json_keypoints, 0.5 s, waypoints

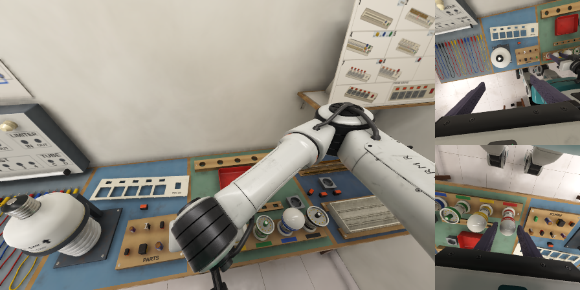R 291 3 106, 30 1 -95, -4 100 0, 55. L 268 350 450, 0 0 -100, 0 -100 0, 128. Base. Head -6 43. Camera 153 -8 548, 73 -7 -68, -10 -99 0
{"right": {"points": [254.8, 2.1, 220.4, 292.2, -34.4, 106.1, 289.2, 40.7, 105.8]}, "left": {"points": [267.8, 350.2, 569.9, 267.9, 276.2, 449.9, 267.7, 424.2, 449.9]}, "base": [0.0, 0.0, 0.000], "head": [-0.100, 0.751]}

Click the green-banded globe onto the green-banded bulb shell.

{"right": {"points": [253.9, -0.8, 248.3, 291.2, -36.4, 133.8, 288.1, 37.2, 133.6]}, "left": {"points": [267.5, 350.4, 569.8, 267.6, 276.4, 449.8, 267.5, 424.4, 449.8]}, "base": [-0.1, 0.0, 0.000]}
